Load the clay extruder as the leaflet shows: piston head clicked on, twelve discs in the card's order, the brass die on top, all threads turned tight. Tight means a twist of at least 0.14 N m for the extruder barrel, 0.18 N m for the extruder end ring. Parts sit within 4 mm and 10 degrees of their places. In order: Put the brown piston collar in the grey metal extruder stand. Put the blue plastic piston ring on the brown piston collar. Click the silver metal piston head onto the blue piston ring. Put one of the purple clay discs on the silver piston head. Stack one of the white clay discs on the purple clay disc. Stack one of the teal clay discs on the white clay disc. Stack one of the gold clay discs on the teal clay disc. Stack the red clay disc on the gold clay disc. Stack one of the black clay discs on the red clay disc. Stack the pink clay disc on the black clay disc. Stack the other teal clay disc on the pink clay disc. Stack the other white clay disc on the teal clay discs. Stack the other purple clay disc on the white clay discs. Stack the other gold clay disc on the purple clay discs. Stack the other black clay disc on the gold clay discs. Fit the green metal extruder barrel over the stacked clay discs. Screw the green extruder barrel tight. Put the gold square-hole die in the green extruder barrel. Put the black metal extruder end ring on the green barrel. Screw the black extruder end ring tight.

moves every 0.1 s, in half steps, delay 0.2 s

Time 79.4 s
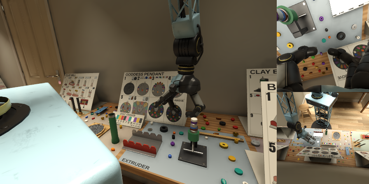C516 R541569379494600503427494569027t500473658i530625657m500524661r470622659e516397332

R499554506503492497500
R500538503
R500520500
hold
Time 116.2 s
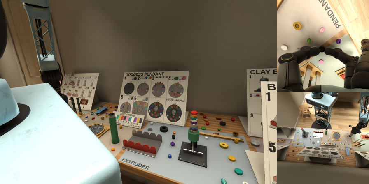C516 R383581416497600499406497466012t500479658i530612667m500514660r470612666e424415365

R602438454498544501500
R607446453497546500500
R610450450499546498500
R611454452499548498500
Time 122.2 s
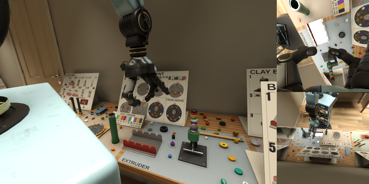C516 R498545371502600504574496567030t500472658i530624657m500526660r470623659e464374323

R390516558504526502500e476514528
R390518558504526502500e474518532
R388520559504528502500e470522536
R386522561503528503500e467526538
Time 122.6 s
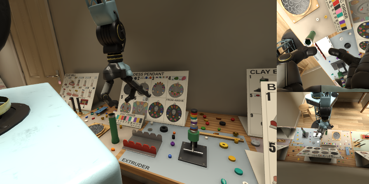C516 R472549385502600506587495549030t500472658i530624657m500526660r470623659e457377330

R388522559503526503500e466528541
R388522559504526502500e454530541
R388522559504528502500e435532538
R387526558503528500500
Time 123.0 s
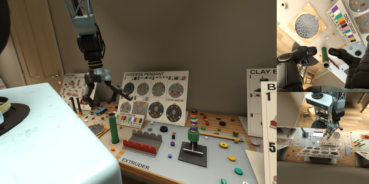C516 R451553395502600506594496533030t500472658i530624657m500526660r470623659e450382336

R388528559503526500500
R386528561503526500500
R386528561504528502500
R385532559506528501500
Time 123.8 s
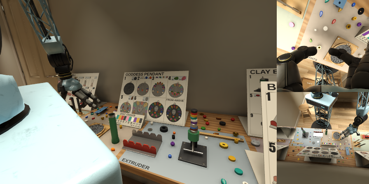C516 R404565420506600508600495494030t500472658i530624657m500526660r470623659e414402349

R413546546503520500500e440570519
R433546535506516501500
R455544524504510502500
R476536515503506500500
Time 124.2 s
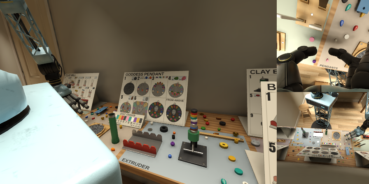C516 R383575431508599507597494477030t500472658i530624657m500526660r470623659e398417354

R488526507
R496512501
R500502500501500502500
hold
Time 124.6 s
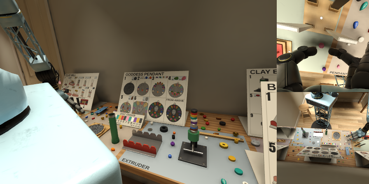C516 R376583435509599508596494471030t500472658i530624657m500526660r470623659e392427356

R500500500
R500502497
R500506497
R500508497
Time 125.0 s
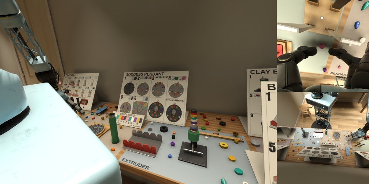C516 R376583435508599508596495471030t500472658i530624657m500526660r470623659e392426356

R500510497
R500510497
R502512499
R502512499
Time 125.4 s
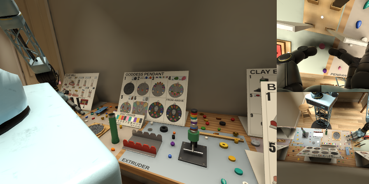C516 R376585435508599508596495471030t500472658i530624657m500526660r470623659e392427357

R502512499
R500510500
R500512500
R500512500
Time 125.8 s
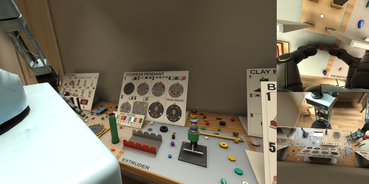C516 R376587435508599508596495471030t500472658i530624657m500526660r470623659e391429357

R502512499
R500508500
hold
hold
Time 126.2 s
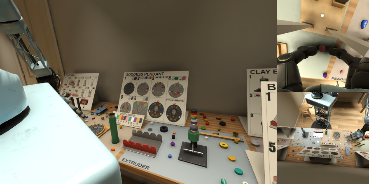C516 R376590435508599508596495471030t500472658i530624657m500526660r470623659e391431358

R502500499
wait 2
Rt500501500m500499500r500502498
Rt500505500m500495500
hold
Rt500505500m500495500
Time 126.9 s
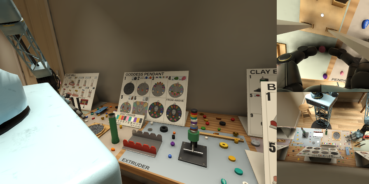C516 R376590435508599509596495471030t500472658i530624657m500525660r470623659e391431359

Rm500495500
Rt500503500m500495500
Rt500503500m500495500
Rt500504499m500495499
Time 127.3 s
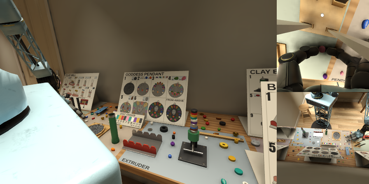C516 R376590435508599509596495471018t500477659i530624657m500519660r470622659e391431359

Rt500504499m500498500
Rt500501498i500499501m500497498r500501499
Ri500494505r500499501
Ri500493506r500497502
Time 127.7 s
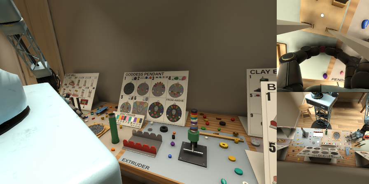C516 R376590435508599509596495471012t500480658i530624657m500516660r470622659e391431358

Rt500501499i500492506m500497499r500497502
R502490499i500493505r500497502
R505476496i500494504r500494504
R523464486500494500500i500496503r500493505
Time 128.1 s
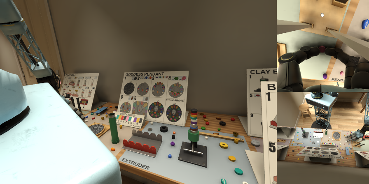C516 R376590435508599508596495471012t500479657i530616664m500515660r470618662e391431359

R545458476500488500500
R571454464500484500500
R591452453500480500500
R605454444500476500500
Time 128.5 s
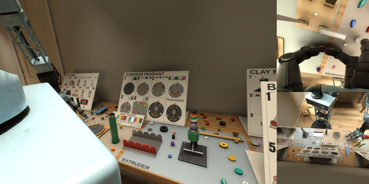C516 R382583431507599509597495477012t500479657i530612667m500515660r470612667e394424356

R609458440497474500500
R612460441497474500500
R612460441497474500500
R614460439499474498500
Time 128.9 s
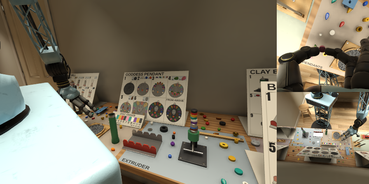C516 R404574420505599511600495494012t500479657i530611667m500515660r470611667e409408353

R611462439500474500500e603442477
R612464441498474501500
R613464442497474500500
R612464441497474500500e587454461
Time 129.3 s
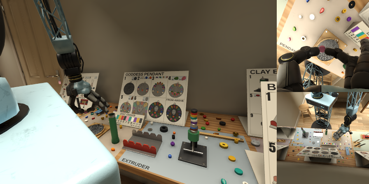C516 R430565406503599512599495516012t500479657i530611667m500515660r470611667e435392347

R611464439499474498500e575458456
R612466441499474498500e570462452
R610468442497474500500e567466452
R609468443498474501500e564468452
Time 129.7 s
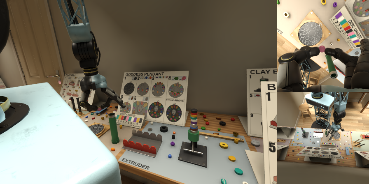C516 R453557394501599512594495535012t500479657i530611667m500515660r470611667e452383338

R609468443500474500500e560470450
R608470442499474498500e554474450
R603472443497474500500e546478452
R603472446497476500500e535480455
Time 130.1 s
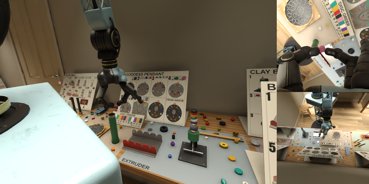C516 R473551384499599512587495550012t500479657i530611667m500515660r470611667e463378330

R605472444499476498500e526482460
R608472442499474498500e520486465
R609472443499472498500e521490469
R609474443497472500500e533492470
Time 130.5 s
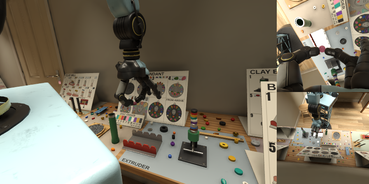C516 R495545372496599511576495564012t500479657i530611667m500515660r470611667e472373320

R612476441497474500500e544494469
R614478439500474500500e547498469
R608482442500474500500e546500474
R597488448499476498500
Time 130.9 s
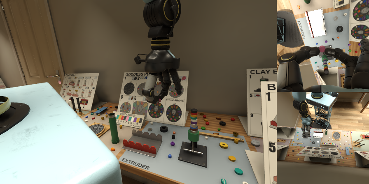C516 R518540360494599510562496578012t500479657i530611667m500515660r470611667e479371312

R581496456499480498500
R566502466499486498500
R545510476499490498500
R527514485499494498500
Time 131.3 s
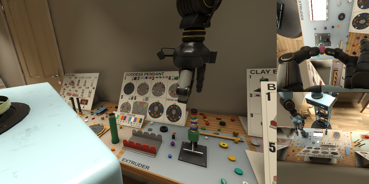C516 R538538349492599509548496588012t500479657i530611667m500515660r470611667e491372307

R511510494t500502500i500499501m500496498
hold
hold
R500500500
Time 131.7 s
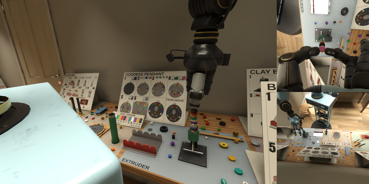C516 R542540347492599509545496589012t500479658i530611668m500515660r470611667e494373308

R500502500
R500508500
R500516500
R500518500
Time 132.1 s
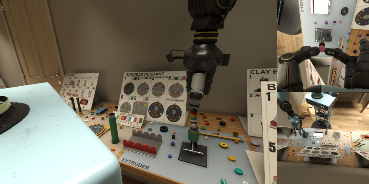C516 R542540347493599509545496589012t500479658i530611668m500514660r470611667e494373308

R500516500
R500512500
R500508500
R500506500
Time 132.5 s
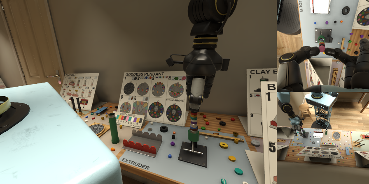C516 R542544347492599509545496589012t500479658i530611668m500514660r470611667e497375310

hold
hold
hold
Rt500501500m500499500
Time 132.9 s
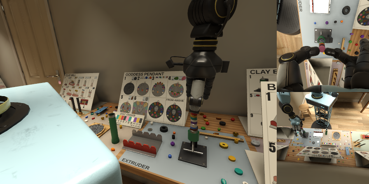C516 R542545347493599509545496589012t500479658i530611668m500514660r470611667e497376311

Rt500499500m500501500
R500498500
R502496499m500501500
R500484497t500498500i500503498m500503500r500502498
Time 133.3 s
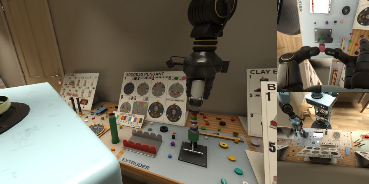C516 R542545347493599509545496589013t500479658i530611668m500515660r470611667e497376311

R501470494498502501500t500495500i500508494m500507500r500508494
R499464483497508505500t500493500i500510492m500510500r500510492
R499472470495512512500i500510492r500509493
R500500450493520519500t500497499i500507494r500506495
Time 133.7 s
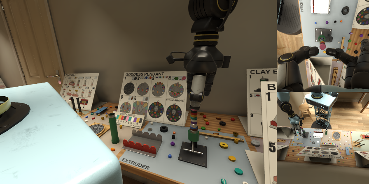C516 R542540346492599508546496589020t500476658i530615665m500519660r470615664e495374309

R500530438492524525500r500504497
R498562426492528530500i500502498r500503498
R500582419493530532500
R499592420494530531500t500500501e616572521
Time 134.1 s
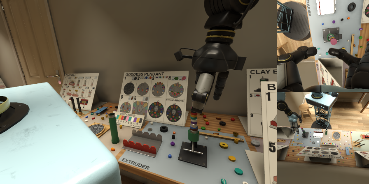C516 R541542335479598505558508581030t500472657i530623658m500526660r470624658e498375307

R498592426497526528500e617576512
R497582440499520524500
R499568452501516517500
R500552469500510510500
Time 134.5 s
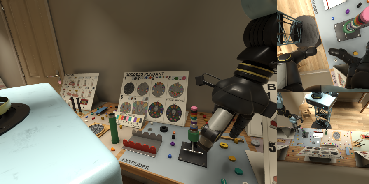C516 R540561320460591508570525567031t500472658i530624657m500526660r470625657e521388311

R499536480499506506500
R498520491500502503500
hold
hold
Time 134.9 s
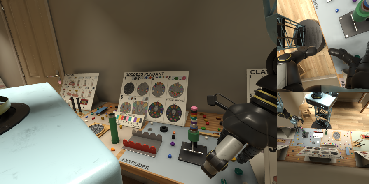C516 R540571314453588511572530562031t500472658i530624657m500526660r470625657e536399310

hold
hold
R502504499
R500510500
